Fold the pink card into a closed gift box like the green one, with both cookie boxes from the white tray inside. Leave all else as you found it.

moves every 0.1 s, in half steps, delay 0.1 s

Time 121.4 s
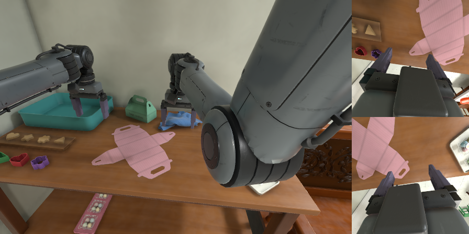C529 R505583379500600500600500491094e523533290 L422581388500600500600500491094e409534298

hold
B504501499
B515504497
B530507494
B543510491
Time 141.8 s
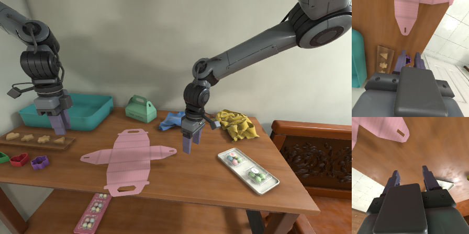C529 R521605375500600500559500581068e580495353 L408583364500600500509500400025e344475380

R570502498500520500500e539478467
R570502498500520500504e535476469
R570502498501520502500e533478465
R570504495500518500505
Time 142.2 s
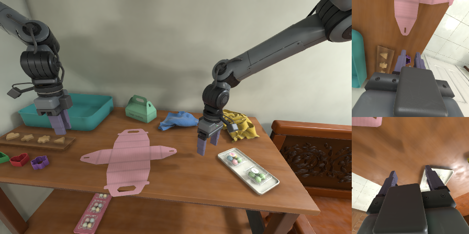C529 R536605374500600499571500571077e588490345 L408583364500600500509500400025e344475380

R570504495500518500500
R570502498502520499505
R571502499502520499500
R565502498500518500500
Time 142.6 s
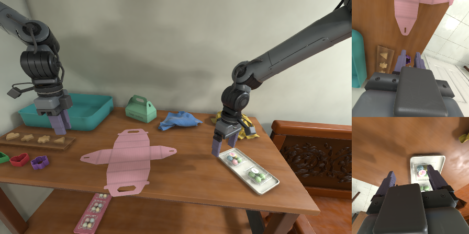C529 R552606374500600500581500559087e595486337 L408583364500600500509500400025e344475380

R554502497500514500500
R536500498500510500500
R518500499500506500500
R504500500500502500503
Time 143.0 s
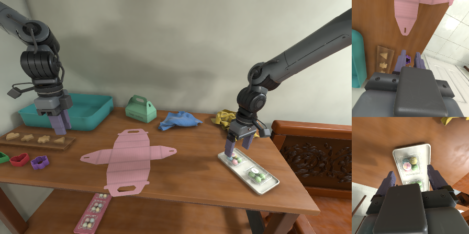C529 R564606373500600500587500549087e598483332 L408583364500600500509500400025e344475380

hold
hold
hold
hold
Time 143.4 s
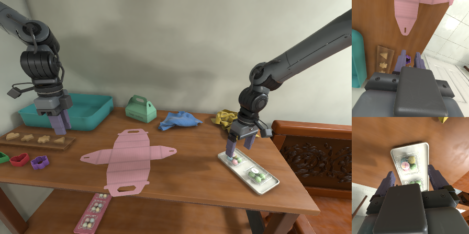C529 R565606373500600500587500549090e598483332 L408583364500600500509500400025e344475380

R495510503500498500500
R492520502
R491532500500498500500e488514516
R497538499
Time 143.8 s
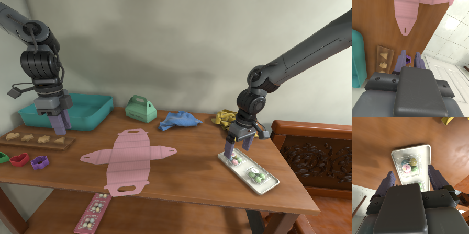C529 R563611373500600500587500550090e596486334 L408583364500600500509500400025e344475381

R498534501
R500526500
R500514500
hold
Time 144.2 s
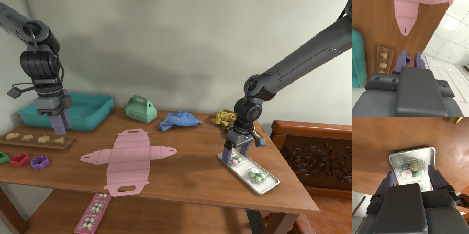C529 R563616373500600500586500550090e594489336 L408583364500600500509500400025e344475380

R500500500
R500500500500500500497
hold
R500500500
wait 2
R500500500500500500497
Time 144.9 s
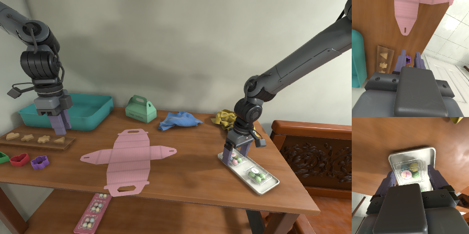C529 R563616373500600500586500550087e594489336 L408583364500600500509500400025e344475380

hold
R500500500500500500497
hold
R500500500500500500497
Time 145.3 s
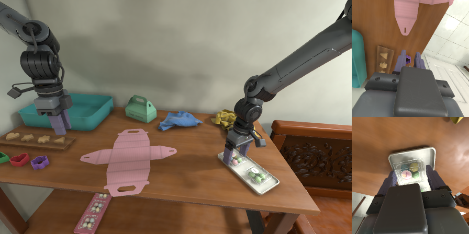C529 R563616373500600500586500550081e594489336 L408583364500600500509500400025e344475380

hold
R500500500500500500497
hold
R500500500500500500497
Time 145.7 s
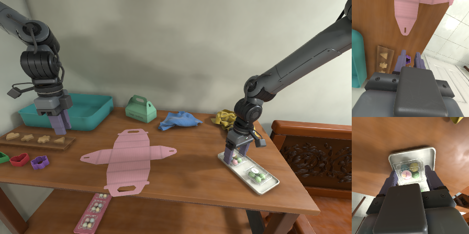C529 R563616373500600500586500550075e594489336 L408583364500600500509500400025e344475380

hold
R500500500500500500497
hold
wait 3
R500480500
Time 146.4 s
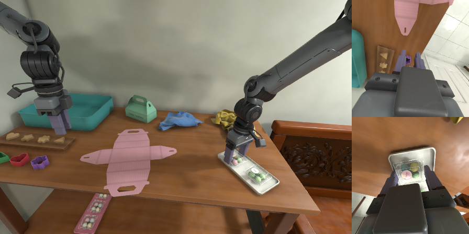C529 R563616373500600500586500550072e594489336 L408583364500600500509500400025e344475380

R496458500500498500500
R476448502500492500500
R446452503500484500500
R417470503500476500500
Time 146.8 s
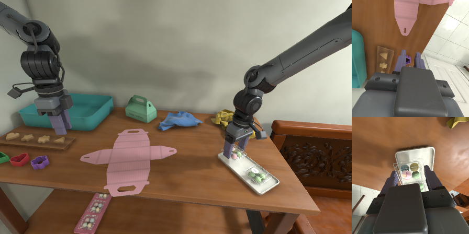C529 R559608374500600500584500554072e596486335 L408583364500600500509500400025e344475380

R395488504500470500500e467518548
R386498504500466500500e455526559
R384500505500466500500e448532559
R385500503498466501500e441534558
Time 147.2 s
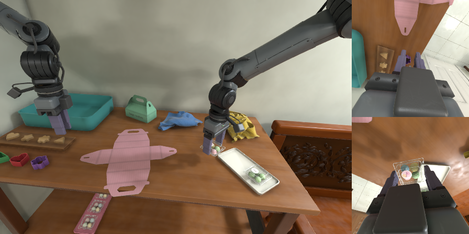C529 R536605375500600500569500572072e590489343 L408583364500600500509500400025e344475381

R386498504498466501500e434532558
R387498506500466500500e425530558
R386498504500466500500e419528557
R386498502500466500500e413526553
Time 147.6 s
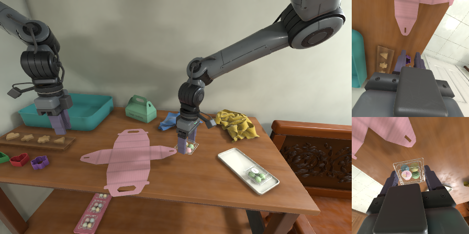C529 R508604375500600500545500589072e571497359 L408583364500600500509500400025e344476381

R387498504500466500500e406522548
R386498504500466500500e400520542
R386498504500466500500e397516537
R386498502500466500500e394512532
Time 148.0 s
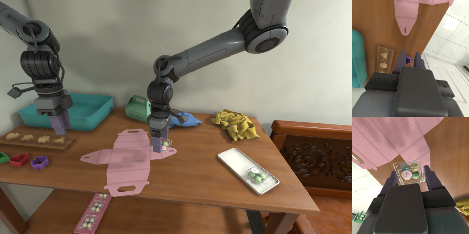C529 R482604376500600500520500598072e549502369 L408583364500600500509500400025e344475381

R386498504500466500500e390508525
R386498504500466500500e386504518
R390498504500468500500e389498510
R405506503500474500500e402498502
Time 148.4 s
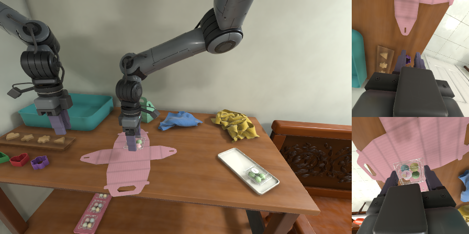C529 R457604377500600500494500600072e524503373 L408583364500600500509500400025e344475381

R428514502500478500500
R462518501
R488516502501496502500
R501510502
